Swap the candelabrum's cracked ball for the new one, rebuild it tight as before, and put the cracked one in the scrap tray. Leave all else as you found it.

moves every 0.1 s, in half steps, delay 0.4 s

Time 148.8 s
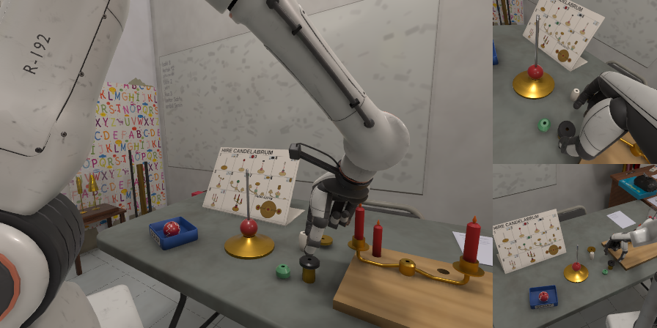C510 R537568387474596509523497597046t522520677i522612678m509562605r486557594l470555584e475448316

hold
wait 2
R501510498t500506500i500495500
R501522498
R499534497i500495500
R499540497t500504500i500495500
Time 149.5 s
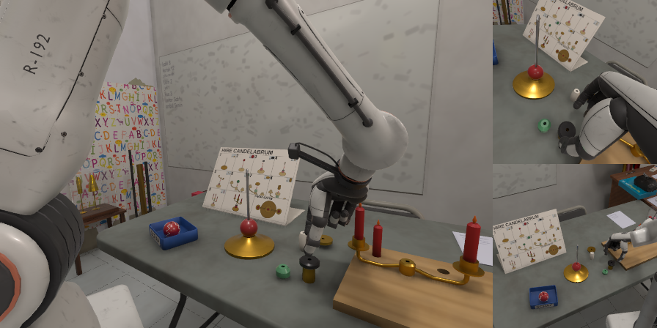C510 R537568387474596509523498597046t522520677i522612678m509562605r486557594l470555584e475447316

R499540497t500504500i500495500
R499536497t500504500i500495500
R498528499t500504500i500494500
R498518499t499504500i499494500
Rt500504500i500494500
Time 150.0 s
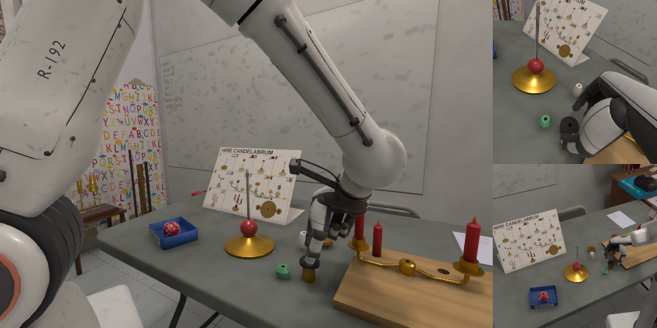C510 R538577387473596508523498597034t522528677i522604678m509562605r486557594l470555584e481450318

Rt500504500i500494500
Rt500504500i500494500
Rt500502500i500496499
Rt500509498i501490497m500500497r500500497l500500498
Rt501517496i502484495m500499495r500500496l501500496
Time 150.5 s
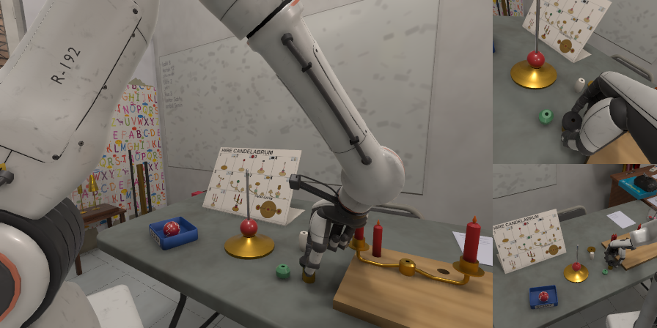C510 R538582387474596509523498597025t521533677i522596679m509562605r486557594l470555584e483452320

Rt501520495i502482495r500500496l501501496
Rt502520495i503482495m500500495r500500496l501501496
Rm500500495r500500496l501501496
Rr500501496
R498496499m500500496r500501496l500501497
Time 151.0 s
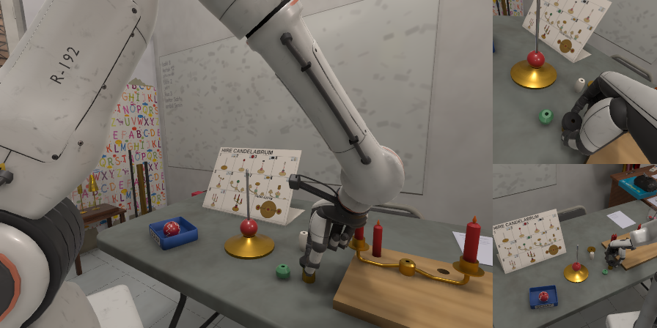C510 R538582387474596509523498597022t521534676i521594678m509561600r486557590l470556581e483451319

R497478501m500500496r500501496l500501497
R493454505
R483430520t502519496m500501496r500501497l500501497
R468420535500498500500
R461416545500496500500m500502498r499502498l500501498
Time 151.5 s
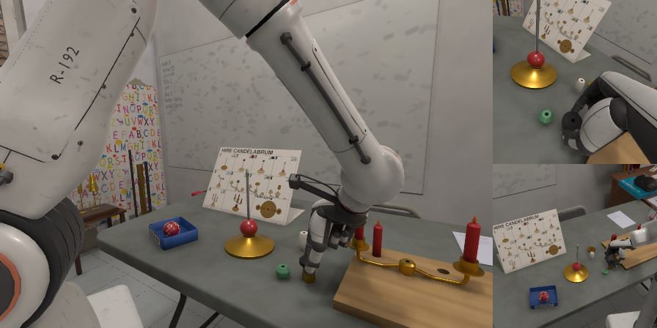C510 R537580387474596509523498597022t521535676i522594678m509562594r486558584l470558576e482451319

R458416550
R456418554500496500500
R453422555i502482495m500501499r500502499
R452424556501496503500
R452428558501496503500
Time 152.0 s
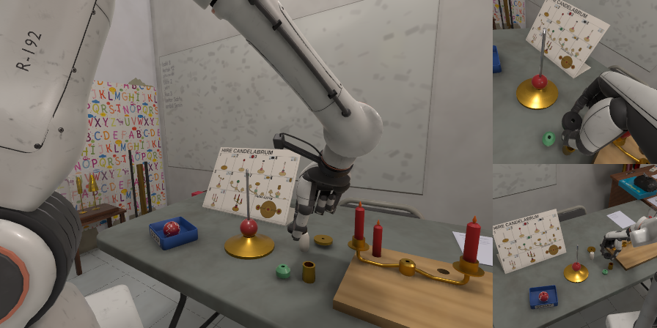C510 R528557399474596508521497598023t521534676i522594678m509564590r486560580l469559572e467445316

R451428560502496501500
R448430561
R450436562502498501500
R449442564
R452458558502498501500
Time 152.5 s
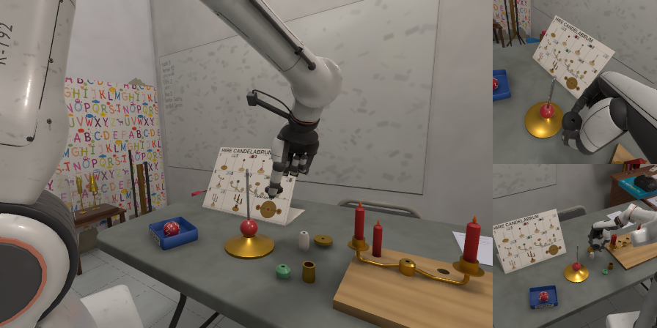C510 R516539414474596507518498598024t521534676i522594678m509565589r486561580l469559572e457443315

R460478547502498501500
R477504526
R490520511
R497518501
hold
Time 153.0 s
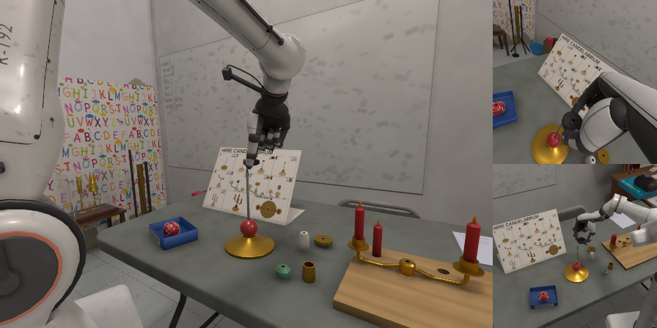C510 R502526431474596506516498599024t521534676i522594678m509565589r486561580l469559572e455442316

hold
hold
R499498497
hold
hold
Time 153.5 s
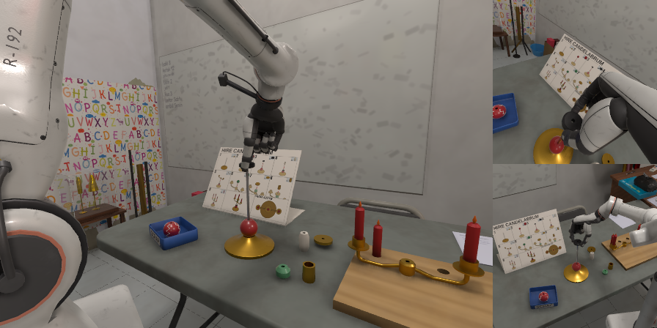C510 R501529432473596507516497599024t521534676i522594678m509565589r486561580l469559572e455443317

R500498496
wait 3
R501502498
R501506498
R501508498
R499508497
R499508497
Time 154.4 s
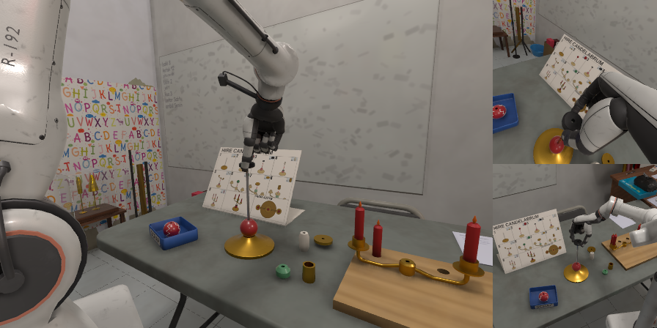C510 R501530431473596507516497599024t521534676i522594678m509565589r486561580l469559572e455443317

R499510497
R498508499
R498508499
R499508497
R501508498
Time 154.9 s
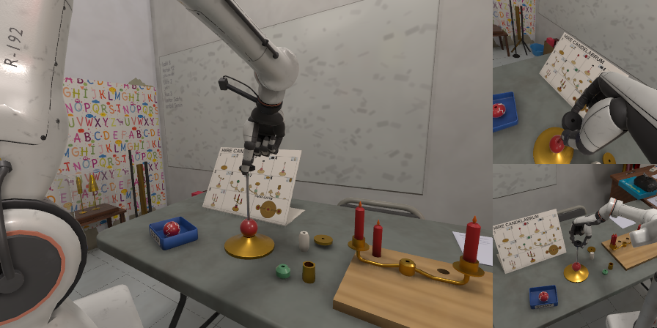C510 R501533431473596507516497599024t522534676i522594678m509565589r486561580l469559572e456443318

R501510498
R499498497
hold
hold
hold
